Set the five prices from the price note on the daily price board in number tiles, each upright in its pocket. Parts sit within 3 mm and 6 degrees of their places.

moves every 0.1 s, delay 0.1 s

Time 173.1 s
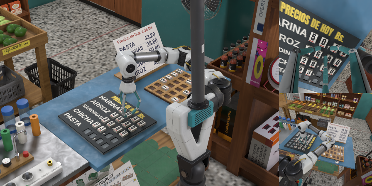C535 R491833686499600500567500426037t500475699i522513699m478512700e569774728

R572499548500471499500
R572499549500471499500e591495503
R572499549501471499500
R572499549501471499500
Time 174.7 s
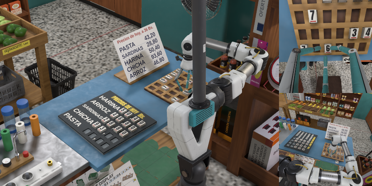C535 R569835740500600500597500524037t500475699i522513699m478512700e652768708

R503501501
hold
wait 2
R500504498t500498500i502501500m498501500
R499510498
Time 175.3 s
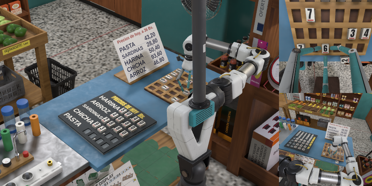C535 R570836740500600500597500525038t500475699i522513699m478512700e653768707

R500513498
R499512498
hold
R500503499
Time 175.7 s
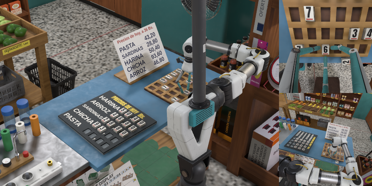C535 R570840740500600500597500525042t500473699i524514700m477513700e653768707

hold
hold
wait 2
R500499498t500507500i494496500m506496500
hold
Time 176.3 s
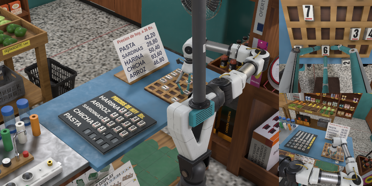C535 R570840740500600500597500525041t500473699i523514700m477513700e653768707

Ri495497500
Rt500503500i496498500m503499500
Rt500505499i494496499m504499499
Rt500506499i492495498m505498499
Rt500507499i491494497m506497498
Rt500507499i490493497m507496498
Rt500507498i489491496m508495498
hold
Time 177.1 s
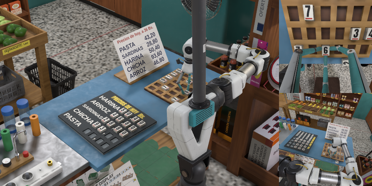C535 R570840740500600500597500525029t500480700i518511700m482510700e653768707

hold
R499492499
R499485498500501500500
R495480495500502500500
R491480490500504500500
R480483482500508500500
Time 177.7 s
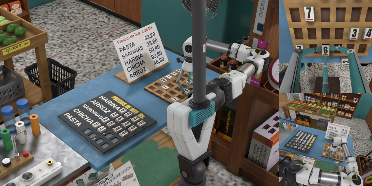C535 R570837740500600500597500524029t500479700i518511700m482510700e652768708

R470487473500513500500
R456492461500519499500e470503522
R445495452500524499500e458504528
R437497445500526500500e449504531
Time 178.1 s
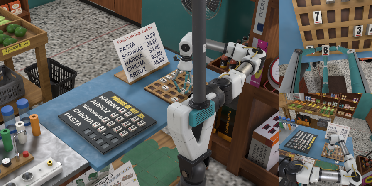C535 R560833731500600500600500509029t500479700i518511700m482510700e644769714

R434498442500528500500
R434499441499529500500
R434499441499529500500
R434499441499529500500
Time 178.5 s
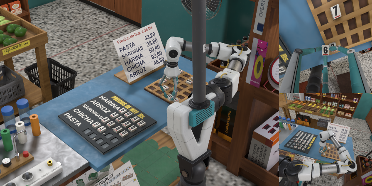C535 R539833714501600500598499479029t500479700i518511700m482510700e622771724

R434498441500529501500e418505518
R435498441500529501500e415503512
R435498441500529501500e413502506
R435499441500529500500e412502500
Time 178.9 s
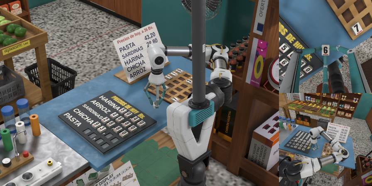C535 R518833697500600500587500450029t500479700i518511700m482510700e595773730

R434499441500529500500
R434499441500529501500
R434499441500529501500
R434499441500529501500
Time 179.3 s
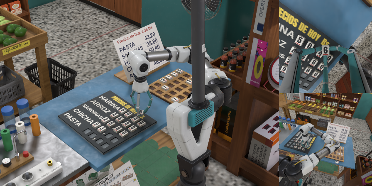C535 R497833679501600500567499426029t500479700i518511700m482510700e565773727

R435499442500528501500
R437499443500527501500
R442499447500525501500
R450501454500522501500
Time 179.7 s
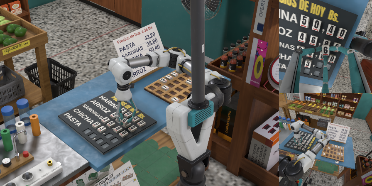C535 R476833661501600500542500409029t500479700i518511700m482510700e540773716

R459504463500518501500
R471507473500513501500
R481508482500509501500
R490506490
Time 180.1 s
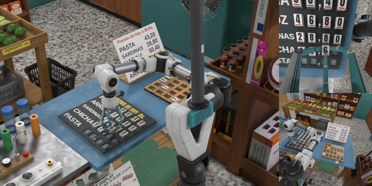C535 R463834650501600500523500403029t500479700i518511700m482510700e529773707

hold
hold
hold
hold
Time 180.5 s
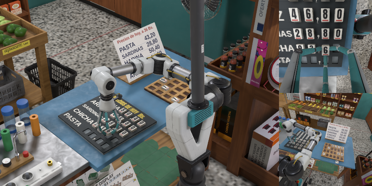C535 R461836648500600500521500402029t500479700i518511700m482510700e528774707

R499503499500501500500
R499507499
R499509499
R499508498
R500507498
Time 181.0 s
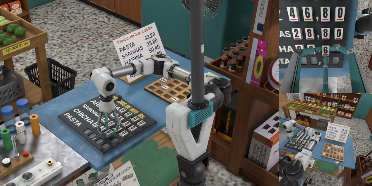C535 R461838649500600500520500402029t500479700i518511700m482510700e528775707

R500506498
R500506499
R500505499
hold
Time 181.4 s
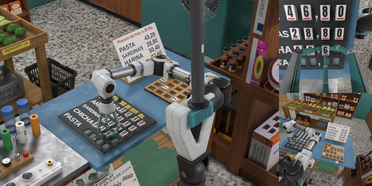C535 R461840648500600500520500402029t500479700i519510700m482510700e528776707

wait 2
Rt500501500i499500500m501500500
Rt500501500i500500501m500500501
Rt500499500i501500500m499500500
R500500499t500499500i501500500m499501500
Rt500498500i502501500m498501500
R500498499t500497500i503501500m497502500
R500492499t500494499i506503499m494504499
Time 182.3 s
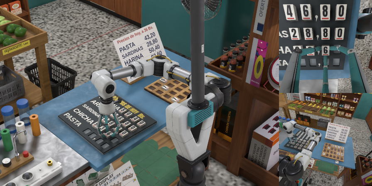C535 R461840648500600500520500402033t500477700i520512700m481511700e528777707

R500486499t500496499m494504499
R503482503500499500500i501501500m498501500
R507482509500496500500
R514485521500492500500t500501500m501499500
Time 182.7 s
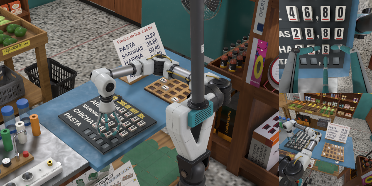C535 R461837649500600500520500402044t500472699i525514699m475515699e528775707

R521488534500487500500
R531492550501481500500
R539496562501476500500
R545498571500473499500
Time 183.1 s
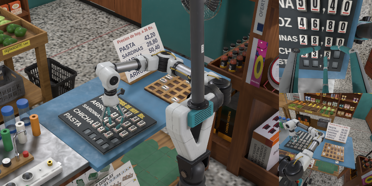C535 R468833660500600500534500406042t500473699i524514700m476514699e541773716

R547499574500472499500
R547499575500471499500
R547499575501471500500
R547499575501471500500
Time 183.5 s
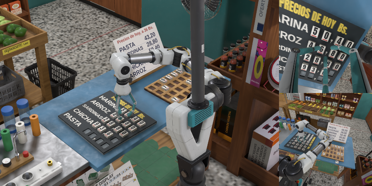C535 R483833684500600499561500421042t500473699i524514700m476514699e564773726

R547499575501471500500
R547499575500471499500
R547499575500471499500
R547499575501471499500e561495502
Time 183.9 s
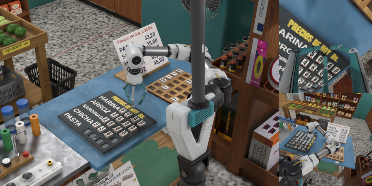C535 R498833708500600499583500444042t500473699i524514700m476514699e586773730

R547499575501471500500e557494499
R547498575501471500500
R547498575501471500500
R548498575501471500500
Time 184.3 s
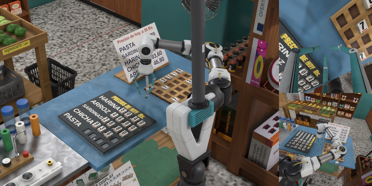C535 R513833732500600499596500472042t500473699i524514700m476514699e603771729

R547499574501471500500
R546499571501472500500
R542499567501474500500
R536500557501477500500
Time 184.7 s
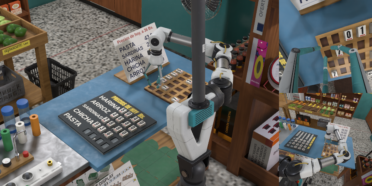C535 R528833756500600499600500503042t500473699i524514700m476514699e613770727

R530502546501481500500
R521504532501487499500
R514505521501491499500
R507504511
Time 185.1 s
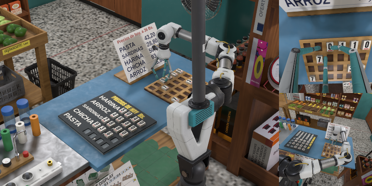C535 R537835770500600499598500522042t500473699i524514700m476514699e615770727

hold
hold
hold
hold
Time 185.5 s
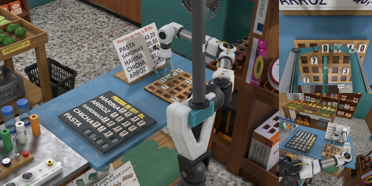C535 R539836773500600500597500525042t500473699i524514700m476514699e615771727

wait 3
R499498498
hold
hold
R500503499
R500509499
R501513499
R500512499
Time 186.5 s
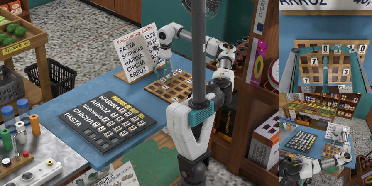C535 R538837773500600500597500525042t500473699i524514700m476514699e615771727

hold
R500503498
hold
hold
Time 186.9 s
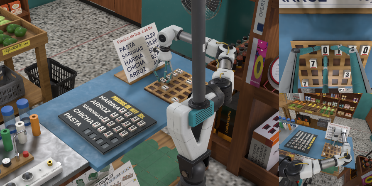C535 R539840773500600500597500525042t500473699i524514700m476514699e615772727

hold
hold
Rt500507500i493496500m506496500
hold
Rm505497500
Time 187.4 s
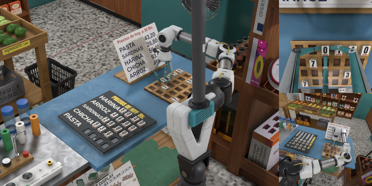C535 R539840773500600500597500525032t500478699i519511700m480511700e615772727

Rt500503500i496498499m503499500
Rt500505500i495496498m505498499
Rt500506500i493495497m506497499
Rt500507499i492494497m508497499
Rt500508498i491493496m509496498
Rt500508497i489492496m509495497
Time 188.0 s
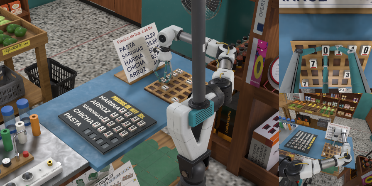C535 R539840773500600500597500525029t500480700i519511700m482511700e615772727

hold
hold
hold
R500491498
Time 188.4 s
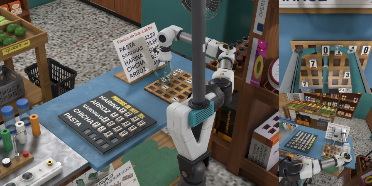C535 R539840773500600500597500525029t500480700i519511699m483511700e615772727

R499485498
R497480494500502500500
R495480488500504500500
R489483477500508500500e500493500
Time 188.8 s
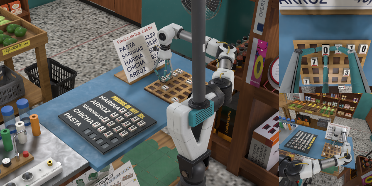C535 R538836771500600500597500523029t500480700i519511699m482511700e615771727

R483487465500512500500
R475491449500517500500
R468495436500521500500
R464497428500524500500
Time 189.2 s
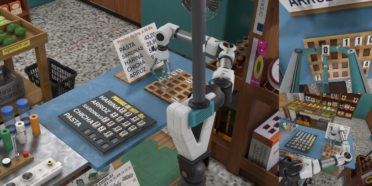C535 R531833758500600500600500508029t500480700i519511699m483511700e614769727

R462498425500525500500
R462498424499526500500
R462499424499526500500
R462499424499527500500e465502505
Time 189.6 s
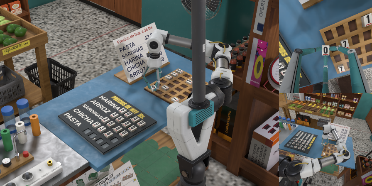C535 R519833735500600500598500480029t500480700i519511699m482511700e606771729

R462499424499527500500
R462499423500527500500
R462498423500526500500
R462499423500526500500
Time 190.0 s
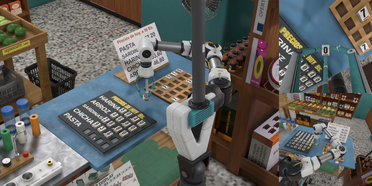C535 R506833712500600501588500453029t500480700i519511699m483511700e592771730

R462499424499526500500
R462499424499526500500
R462499424499527500500
R462499423500527500500e434500484
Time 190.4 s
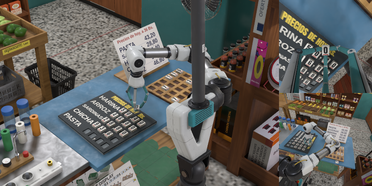C535 R494833688501600500572500430029t500480700i519511699m483511700e571772728

R463499423500527501500
R462498424500526501500
R463498425500526501500
R464499428500525500500
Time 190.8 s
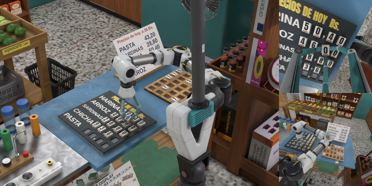C535 R483833668500600500552500415029t500480700i519511699m483511700e554772723

R467500432500523500500
R471501441500520500500
R477504451499517501500
R483506465499512501500
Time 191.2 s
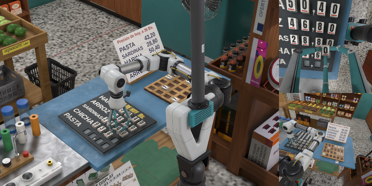C535 R472833646501600500527500404029t500480700i519511699m483511700e531772709

R489508477499508501500
R494506487
hold
hold
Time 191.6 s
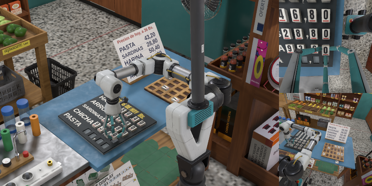C535 R469835640500600500521500402029t500480700i519511699m483511700e527773706

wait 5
R500500499
hold
hold
R500504499
R500507499
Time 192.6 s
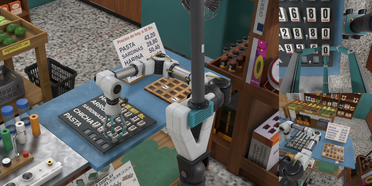C535 R469836640500600499521499402029t500480700i519511699m483511700e527774706

R500509499
R500508499
R500507499
R500506499
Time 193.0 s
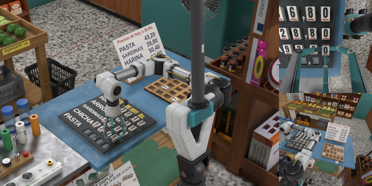C535 R469838640500600499521499402029t500480700i519511699m483511700e527775706

R500505499
R500504499
R500503499
hold
